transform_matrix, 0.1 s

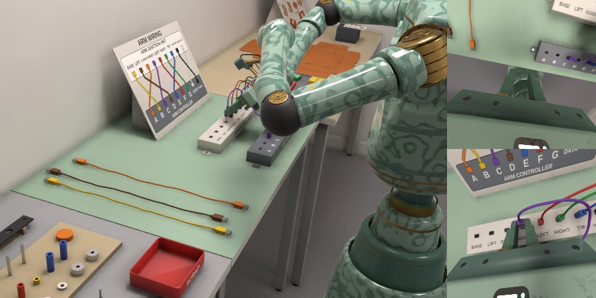R 587 -72 77, 71 0 -71, 0 -100 0, 15. L 410 139 180, -1 -1 -100, -1 -100 1, 27. Base. Camera 79 1402 729, 30 -84 -45, -93 -37 7
right matrix: 0.706 0.000 0.708 0.587 0.002 -1.000 -0.001 -0.072 0.708 0.002 -0.706 0.077; gripper: 0.015
left matrix: 1.000 -0.012 -0.012 0.410 -0.013 -1.000 -0.008 0.139 -0.012 0.008 -1.000 0.180; gripper: 0.027
base: 0.000 0.000 0.000

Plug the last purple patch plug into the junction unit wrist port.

right matrix: 0.705 0.001 0.709 0.586 0.003 -1.000 -0.001 -0.071 0.709 0.003 -0.705 0.072; gripper: 0.000
left matrix: 1.000 -0.012 -0.012 0.410 -0.012 -1.000 -0.008 0.139 -0.012 0.008 -1.000 0.180
